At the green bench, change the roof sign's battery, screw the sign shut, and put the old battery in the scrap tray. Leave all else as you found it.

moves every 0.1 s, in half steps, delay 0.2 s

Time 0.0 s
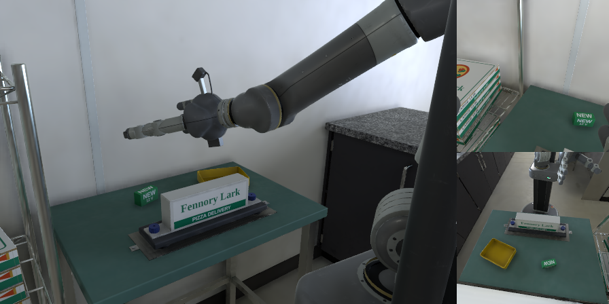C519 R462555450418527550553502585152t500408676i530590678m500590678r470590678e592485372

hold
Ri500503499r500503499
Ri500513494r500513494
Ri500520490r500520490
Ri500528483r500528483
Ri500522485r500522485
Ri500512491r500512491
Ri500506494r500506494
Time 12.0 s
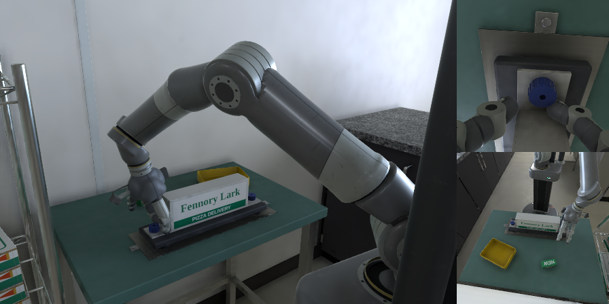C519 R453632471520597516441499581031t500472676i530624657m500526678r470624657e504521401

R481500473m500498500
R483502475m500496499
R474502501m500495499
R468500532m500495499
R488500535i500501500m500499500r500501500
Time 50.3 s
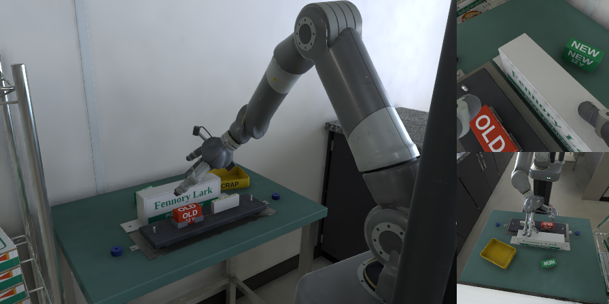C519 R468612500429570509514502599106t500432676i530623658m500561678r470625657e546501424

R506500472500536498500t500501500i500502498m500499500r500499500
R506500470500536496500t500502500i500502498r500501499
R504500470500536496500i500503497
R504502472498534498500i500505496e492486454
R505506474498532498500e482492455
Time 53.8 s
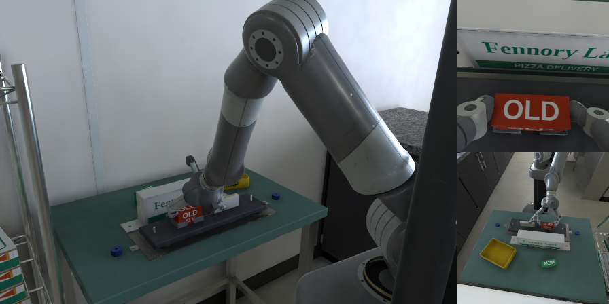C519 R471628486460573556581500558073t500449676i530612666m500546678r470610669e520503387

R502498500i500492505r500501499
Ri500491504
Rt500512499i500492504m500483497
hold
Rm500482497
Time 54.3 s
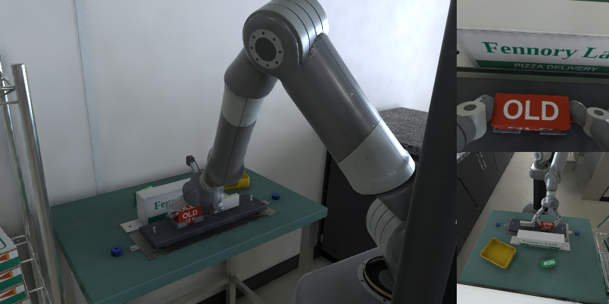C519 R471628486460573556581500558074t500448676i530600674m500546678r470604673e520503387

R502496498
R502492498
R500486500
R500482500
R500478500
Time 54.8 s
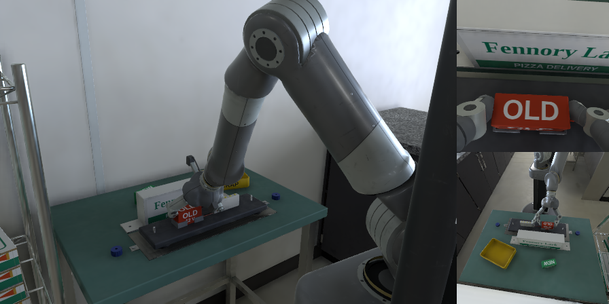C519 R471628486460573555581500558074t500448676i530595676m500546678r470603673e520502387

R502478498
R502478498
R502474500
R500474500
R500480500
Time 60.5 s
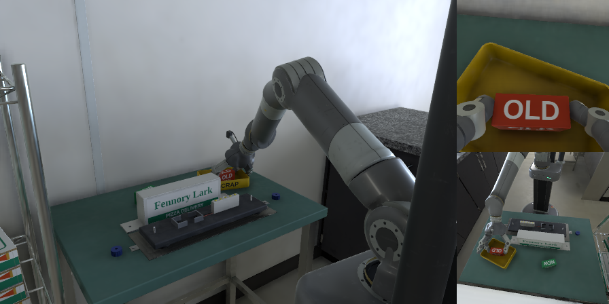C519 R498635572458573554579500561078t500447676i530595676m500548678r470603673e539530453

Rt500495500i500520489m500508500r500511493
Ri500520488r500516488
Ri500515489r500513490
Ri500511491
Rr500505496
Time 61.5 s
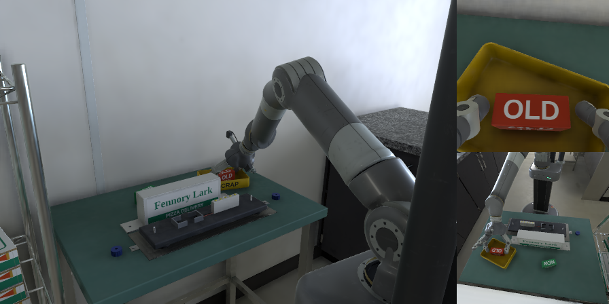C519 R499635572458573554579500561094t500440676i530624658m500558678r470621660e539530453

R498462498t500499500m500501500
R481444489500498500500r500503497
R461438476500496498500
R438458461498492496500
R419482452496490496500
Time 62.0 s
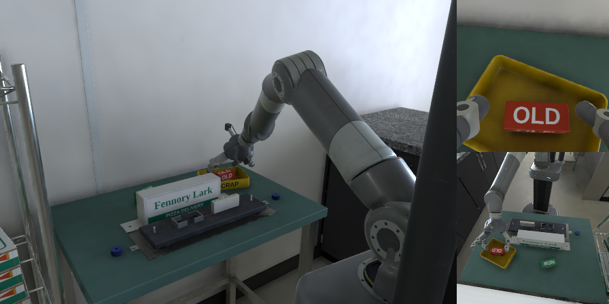C519 R496626571458573553579500562095t500440676i530624657m500558678r470621660e538527450

R413496449496490496500r500503497
R411496447496490496500
R413496447496490496500
R413498449496490496500r500503497
R413498449496488496500
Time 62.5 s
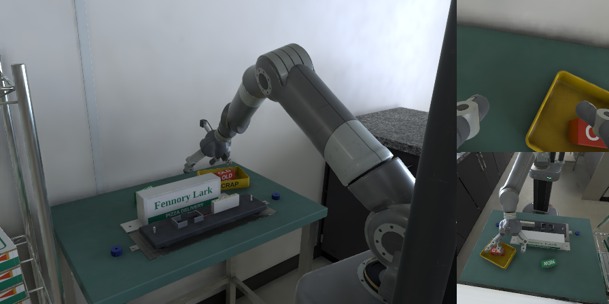C519 R474621557456577547573500569095t500440676i530624657m500558678r470620661e529523440

R413496447496488496500r500503497e456512468
R413496447496490496500r500503497
R411496447496490496500r500506494
R415496450498490496500
R421496454498490498500
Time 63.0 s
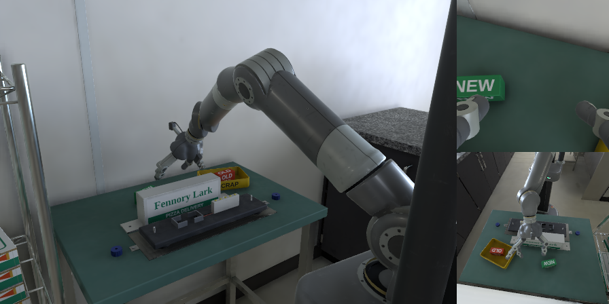C519 R450621542455580539565500576095t500440676i530624657m500558678r470617663e517525432

R438498461496492498500
R459500474498494498500
R479498487
hold
hold
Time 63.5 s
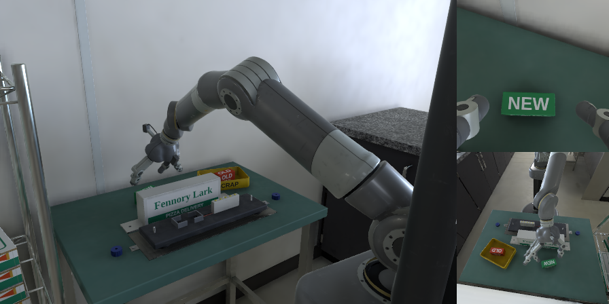C519 R433620531454582534560500580095t500440676i530624657m500558678r470619662e510529426

hold
hold
R494518504
R490538509500498500500
R490552509
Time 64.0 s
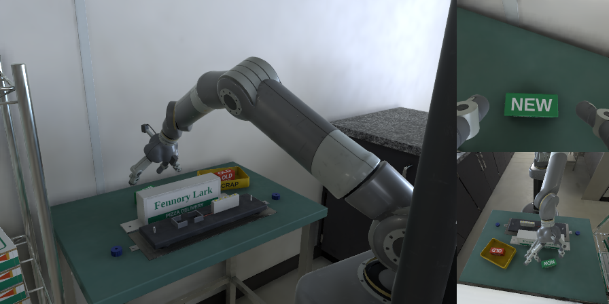C519 R433620531454582534560500580095t500440676i530624657m500558678r470619662e509529426

R492552506500498500500
R496546502
R500540502t500504500m500496500
R500522500t500512500m500488500
Rt500507500i500498502r500505496
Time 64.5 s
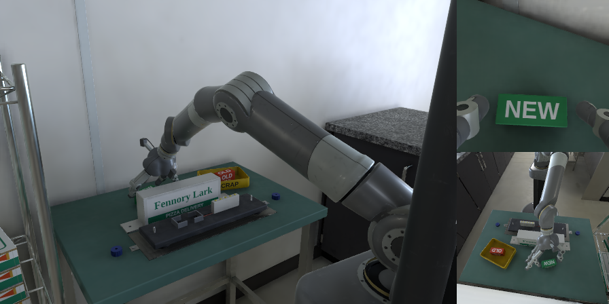C519 R430634533454582533558500581095t500440676i530624657m500558678r470619662e507537431

Rt500501500i500501500m500498500r500506495
Rt500504500m500497500
Rm500500499
Rm500499500
Rt500507500i500499500m500488499r500499500
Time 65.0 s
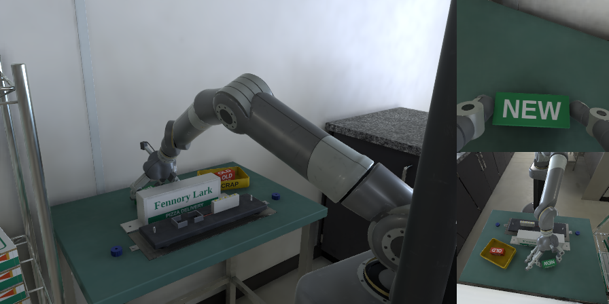C519 R430635533454582533558500581079t500447676i530625657m500549678r470624658e507538431

Rt500518497i500497503m500469494r500496503
Rt500529494i500493506m500453486r500493506
Rt500527495i500492506m500459489r500492506
Rt500523496i500491507m500464491r500492506
Ri500492505r500492506
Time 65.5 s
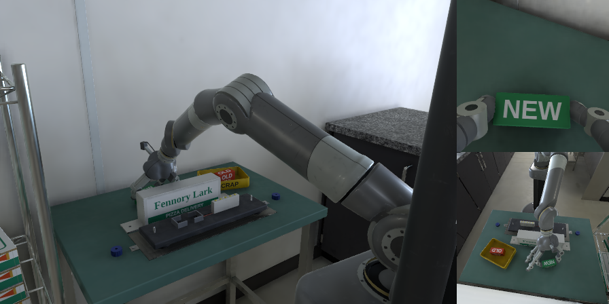C519 R430636533454582533558500581073t500450676i530619662m500547678r470620661e507538431

Ri500492505r500492505
Rm500463491r500492505
Ri500492505r500492505
Ri500492504r500492505
Rr500492505
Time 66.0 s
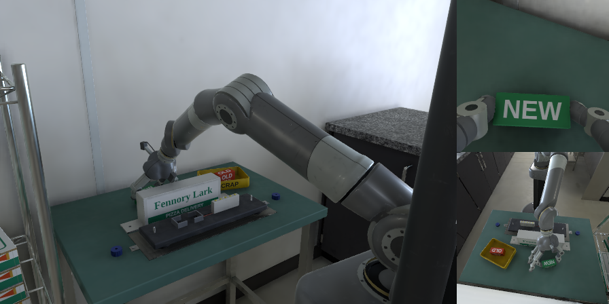C519 R430636533454582533558500581073t500450676i530607670m500547678r470607670e507538431

R502496500
R502482498i500495502r500496502
R506464494500502500500
R517444481500504500500
R526428467500506500500
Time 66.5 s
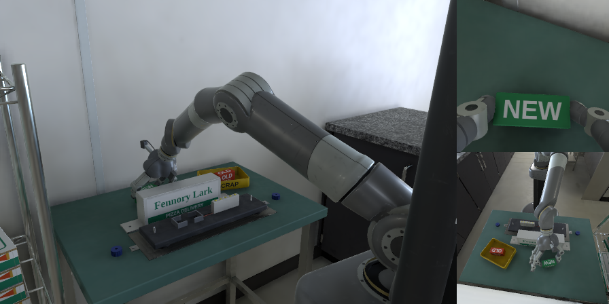C519 R431633533454582534559500581073t500450676i530597675m500547678r470598675e507537431

R536420458500508500500e515430441
R540422454498510500500
R543430448498510498500r500499500
R549438443500510498500
R555456435500512500500
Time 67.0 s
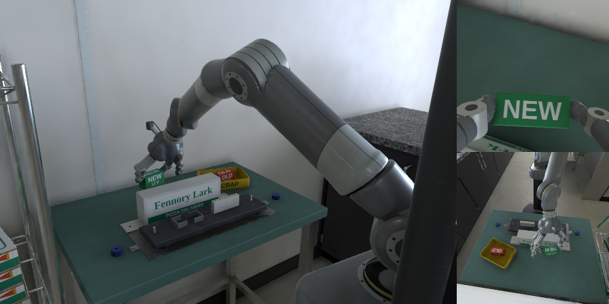C519 R439614523456582537564501576073t500450676i530595676m500547678r470597676e512521418

R560474429498514498500t500524496r500498500
R562494425498516498500
R560510425500516498500t500525495m500460489
R560526427500514498500t500530494m500454486
R558536431498514498500t500531493m500452485r500501500
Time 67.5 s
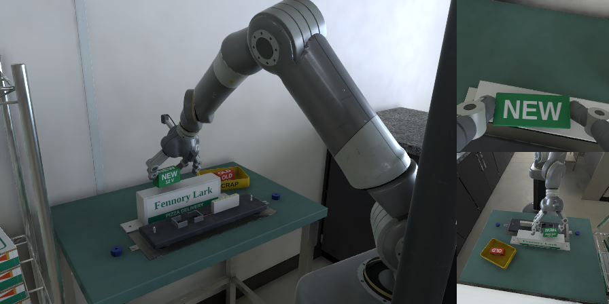C519 R455606504461582542574501568073t500450676i530595676m500547678r470594676e522504400

R555544437498512498500
R547548445500510498500
R532546464500508498500
R515538483
R506522494
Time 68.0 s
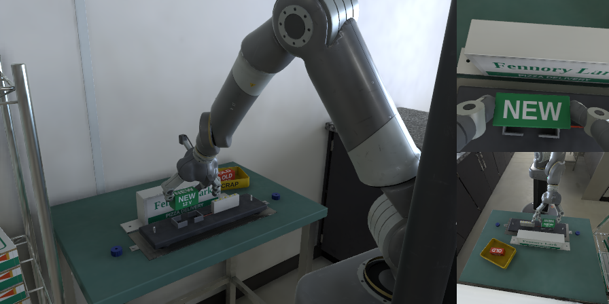C519 R469617487466582546581500559073t500450676i530595676m500546678r470595676e531496391

hold
R500500498
hold
hold
R500506502
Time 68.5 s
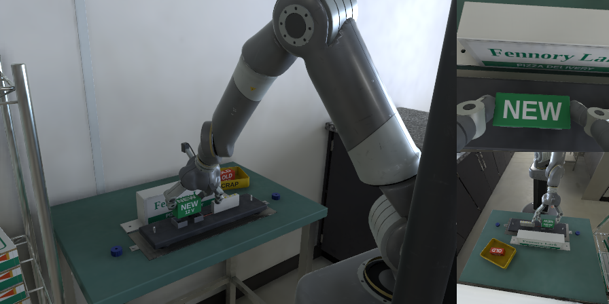C519 R470621486467582546581500558073t500450676i530595676m500546678r470595676e531496392

R498514502
R498516502
R500512500
R500510498
R502510500
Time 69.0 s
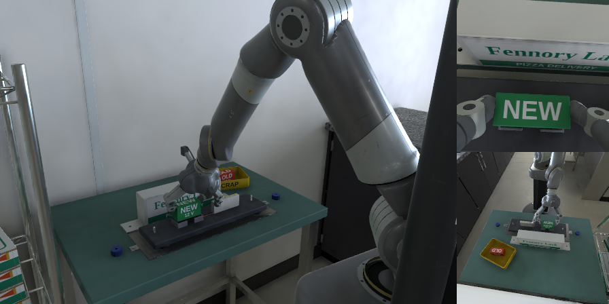C519 R470624486467582546581500558073t500450676i530595676m500546678r470595676e531497395

R500512500
hold
R500510500
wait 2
R500502500
R500494500
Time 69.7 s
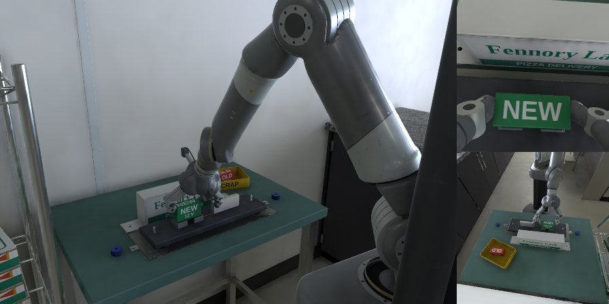C519 R470624486466582547581500558073t500450676i530595676m500546677r470595676e532497397

R500486500
R500480500
hold
R500496500
hold
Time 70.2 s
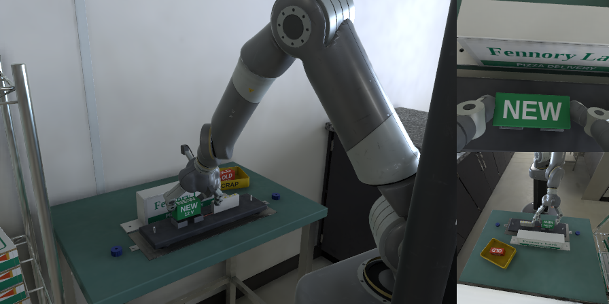C519 R470622486467582546581500558073t500450676i530595676m500546678r470595676e531497393

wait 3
R500500500
hold
R500500500
hold
hold
R502504502
R504510502
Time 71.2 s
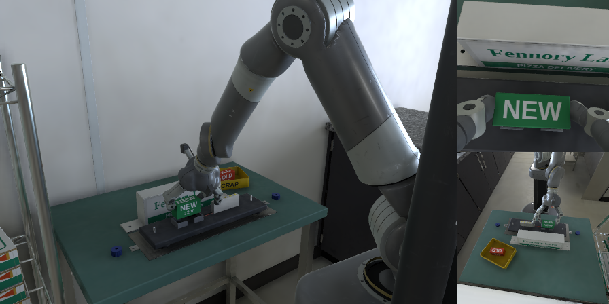C519 R470622486467582546581500558073t500450676i530595676m500546678r470595676e530497393

R502512500
R502512500
R500512498
R502510500
R500512502
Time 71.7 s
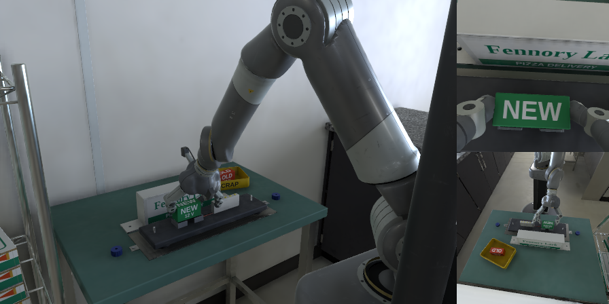C519 R470624486467582547581500558073t500450676i530595676m500546677r470595676e531497396

R500510502
hold
hold
R500502502
R500494502
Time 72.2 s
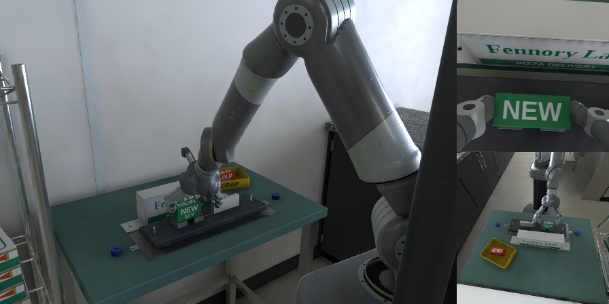C519 R470624486466582547581500558073t500450676i530595676m500546677r470595676e532497397

R500486502
R500482500
R500486500
hold
hold
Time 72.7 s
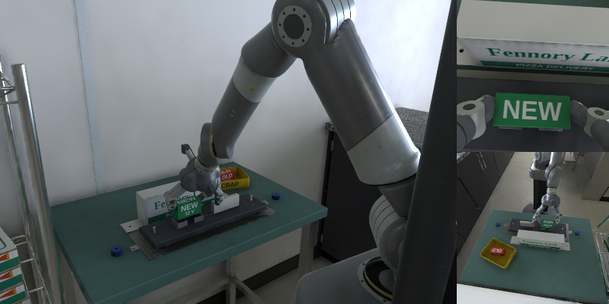C519 R470622486467582546581500558073t500450676i530595676m500546678r470595676e531497394

hold
R500506496
R498512496
R498512498
R500512500
R502512500
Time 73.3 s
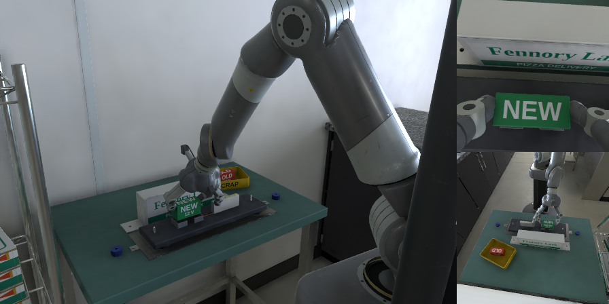C519 R470623486467582546581500558073t500450676i530595676m500546678r470595676e531497394

R502510500
R500512500
hold
hold
R502502500
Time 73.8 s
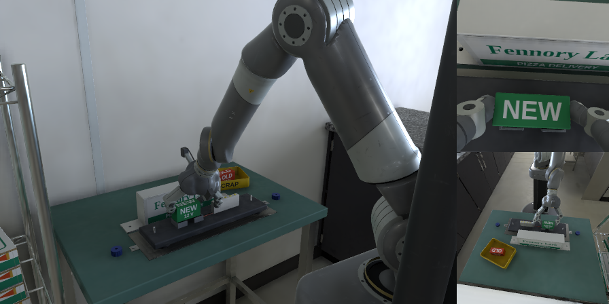C519 R470624486466582547581500558073t500450676i530595676m500546677r470595676e531497397

R502494500
R500488500
R500482500
R500486500
R500494500
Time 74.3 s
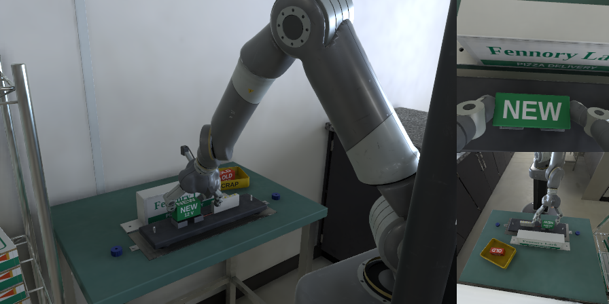C519 R470623486467582546581500558073t500450676i530595676m500546678r470595676e531497394

hold
hold
R502504500
R502510500
R502514502
R500514500
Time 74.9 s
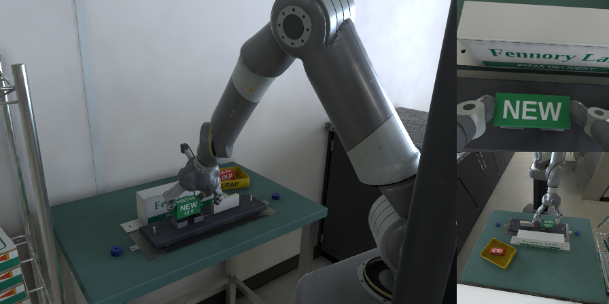C519 R470622486467582546581500558073t500450676i530595676m500546678r470595676e531497393

R500512500
R502510500
R500510500
R500510500
hold
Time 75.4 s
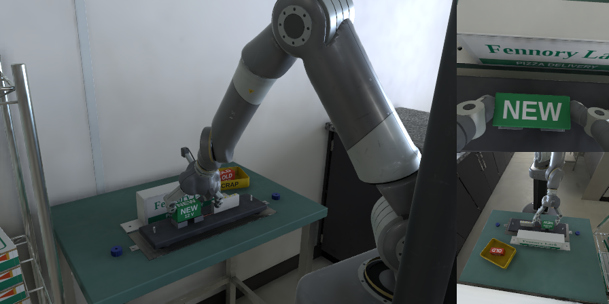C519 R470624486467582547581500558073t500450676i530595676m500546677r470595676e531497397

hold
R500502500
R500494500
R500486500
R500480500e489500475
R500486500e491500480
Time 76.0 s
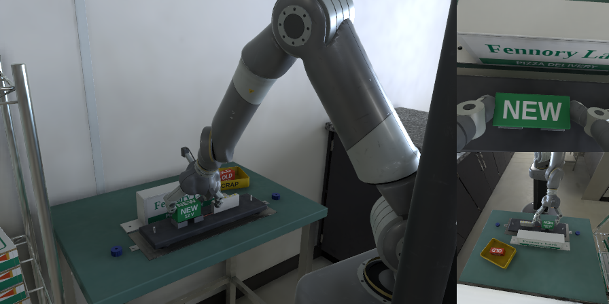C519 R470624486467582546581500558073t500450676i530595676m500546678r470595676e531497395

Re496500494
hold
hold
R502504500
R502510500
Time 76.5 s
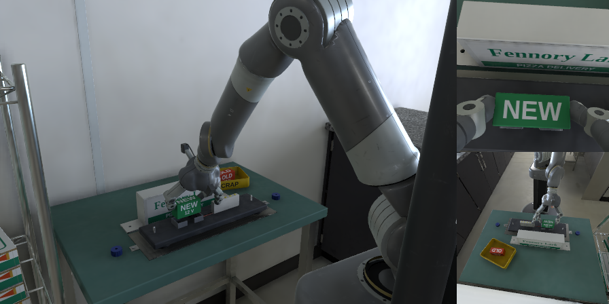C519 R470622486467582546581500558073t500450676i530595676m500546678r470595676e530497392

R502514500
R500514500
R500512500
R500510500
hold
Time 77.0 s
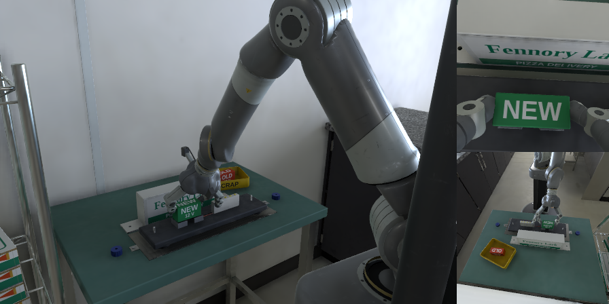C519 R470624486467582546581500558073t500450676i530595676m500546677r470595676e530497395

hold
hold
hold
R500508500
R500516500
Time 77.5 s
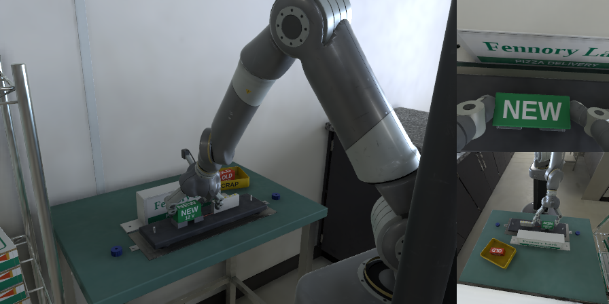C519 R470626486467582546581500558073t500450676i530595676m500546678r470595676e531497397

R500518500
R500518500
R500520500
R500522500
hold
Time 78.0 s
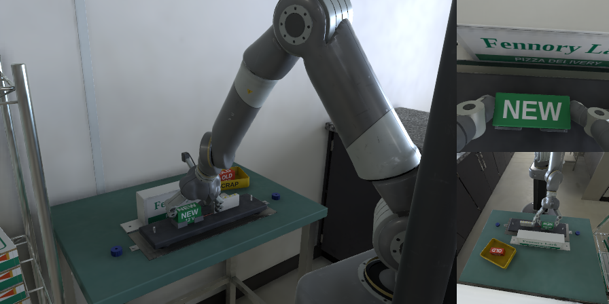C519 R470628486466582547581500558073t500450676i530595676m500546677r470595676e533497402

hold
R500514500
R500506500
R500500500
R500498500
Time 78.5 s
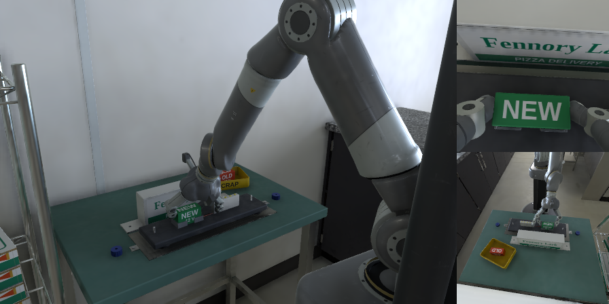C519 R471628486466581547581500558073t500450676i530595676m500546677r470595676e534497404

R500498500
hold
hold
R500500500
R500504500t500524496m500463491
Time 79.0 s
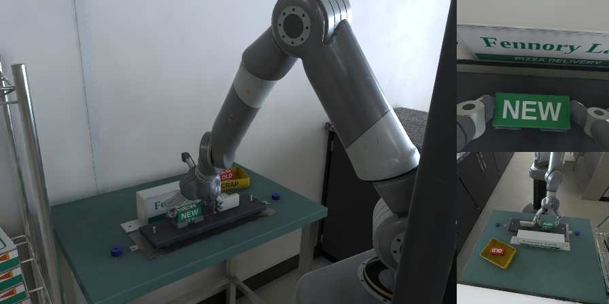C519 R471628486467582546581500558073t500450676i530595676m500546677r470595676e532497401

Rt500508499m500487498
Rt500499500m500501500
Rt500498500m500502500
Rt500497500m500503500
hold
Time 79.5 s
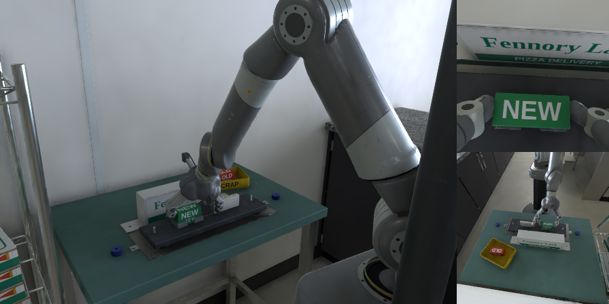C519 R471628486467582547581500558075t500448676i530595676m500547677r470595676e532497401

R500496502
R498480500
R498462500
R500452498t500499500i500502499m500501500r500502499
R502454500t500496500i500512494m500507500r500512494
